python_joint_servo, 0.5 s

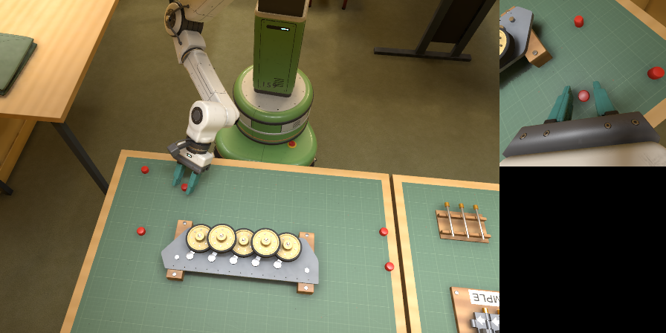R joints -76 -48 44 118 -5 -66 -109, 721 -162 23, 57 -24 -79, -38 -92 0, 39. Torso joints 572. Base. Camera 1162 107 949, -50 -9 -86, -20 98 1
arm.servo_j([-1.327, -0.831, 0.761, 2.068, -0.091, -1.144, -1.898])
arm.gripper.move(0.039)
torso.move(0.572)
base.move(0.000, 0.000, 0.000)

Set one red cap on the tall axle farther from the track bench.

arm.gripper.move(0.000)
